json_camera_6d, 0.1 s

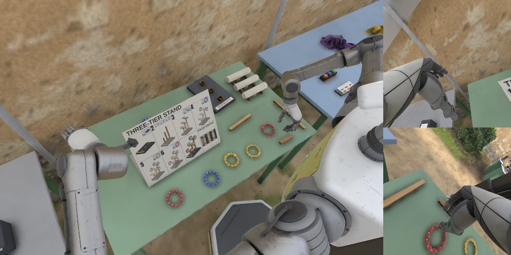R 473 -20 1195, -25 50 83, 66 71 -23, 31, tips 15 27 134, 25 74 135, 6 74 135, -11 74 131. L -326 59 741, -32 31 89, 69 72 0, 104, tips 9 10 133, 25 -112 135, 6 -113 135, -11 -113 131. Base. Camera 1038, 4 -56 -83
{"right": {"position": [0.473, -0.020, 1.195], "rotation": [0.706, -0.488, 0.513, 0.661, 0.714, -0.231], "gripper": 0.031, "thumb": [0.015, 0.027, 0.134], "index": [0.025, 0.074, 0.135], "middle": [0.006, 0.074, 0.135], "ring": [-0.011, 0.074, 0.131]}, "left": {"position": [-0.326, 0.059, 0.741], "rotation": [0.644, -0.620, 0.448, 0.694, 0.720, 0.000], "gripper": 0.104, "thumb": [0.009, 0.010, 0.133], "index": [0.025, -0.112, 0.135], "middle": [0.006, -0.113, 0.135], "ring": [-0.011, -0.113, 0.131]}, "base": [0.000, 0.000, 0.000]}

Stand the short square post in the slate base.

{"right": {"position": [0.496, -0.003, 1.186], "rotation": [0.796, -0.430, 0.425, 0.584, 0.728, -0.358], "gripper": 0.031, "thumb": [0.015, 0.027, 0.134], "index": [0.025, 0.074, 0.135], "middle": [0.006, 0.074, 0.135], "ring": [-0.011, 0.074, 0.131]}, "left": {"position": [-0.326, 0.059, 0.741], "rotation": [0.643, -0.621, 0.448, 0.694, 0.720, 0.001], "gripper": 0.104, "thumb": [0.009, 0.010, 0.133], "index": [0.025, -0.112, 0.135], "middle": [0.006, -0.113, 0.135], "ring": [-0.011, -0.113, 0.131]}, "base": [0.000, 0.000, 0.000]}
